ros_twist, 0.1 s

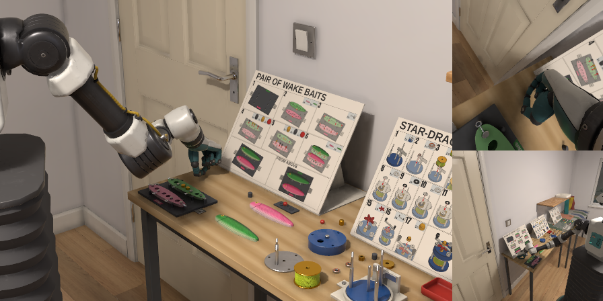R 438 -568 9, -6 -7 -100, 78 -63 0, 1, tips 18 35 106, 19 57 108, 6 44 66, -10 41 58, -21 41 53. Base. Camera -1388 -240 837, 91 -20 -38, -22 -98 -2

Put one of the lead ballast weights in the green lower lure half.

twist: {linear: {x: -0.004, y: -0.002, z: 0.002}, angular: {x: -0.53, y: 0.47, z: 0.00}}
gripper: {position: 0.000}
thumb: {thumb_x: 0.000, thumb_y: 0.000, thumb_z: 0.000}
index: {index_x: 0.000, index_y: 0.000, index_z: 0.000}
middle: {middle_x: 0.000, middle_y: 0.000, middle_z: 0.000}
ring: {ring_x: 0.001, ring_y: 0.006, ring_z: -0.016}
little: {little_x: 0.000, little_y: 0.000, little_z: 0.000}
cmd_vel: {linear: {x: 0.000, y: 0.000}, angular: {z: 0.00}}
